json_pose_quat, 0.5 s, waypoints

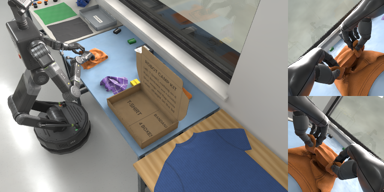R 390 -51 68, 41 28 -87, 73 47 50, 0, tips 16 45 122, 17 59 126, 4 58 125, -13 52 122, -28 54 109. L 368 48 70, 47 -10 -88, -84 26 -48, 1, tips 15 -44 122, 18 -60 125, 4 -61 125, -13 -54 121, -28 -56 109. Base. Camera -168 -1655 1385, 39 56 -74, 82 -57 1
{"right": {"position": [0.390, -0.051, 0.068], "rotation": [0.117, 0.462, 0.849, 0.228], "gripper": 0.000, "thumb": [0.016, 0.045, 0.122], "index": [0.017, 0.059, 0.126], "middle": [0.004, 0.058, 0.125], "ring": [-0.013, 0.052, 0.122], "little": [-0.028, 0.054, 0.109]}, "left": {"position": [0.368, 0.048, 0.070], "rotation": [0.162, -0.579, 0.777, -0.186], "gripper": 0.001, "thumb": [0.015, -0.044, 0.122], "index": [0.018, -0.060, 0.125], "middle": [0.004, -0.061, 0.125], "ring": [-0.013, -0.054, 0.121], "little": [-0.028, -0.056, 0.109]}, "base": [0.000, 0.000, 0.000]}

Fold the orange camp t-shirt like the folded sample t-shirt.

{"right": {"position": [0.376, -0.053, 0.058], "rotation": [0.109, 0.464, 0.850, 0.224], "thumb": [0.019, 0.070, 0.109], "index": [0.020, 0.040, 0.118], "middle": [0.005, 0.049, 0.121]}, "left": {"position": [0.353, 0.045, 0.060], "rotation": [0.155, -0.581, 0.778, -0.183], "gripper": 0.000, "thumb": [0.019, -0.068, 0.109], "index": [0.019, -0.041, 0.117], "middle": [0.005, -0.051, 0.121]}}
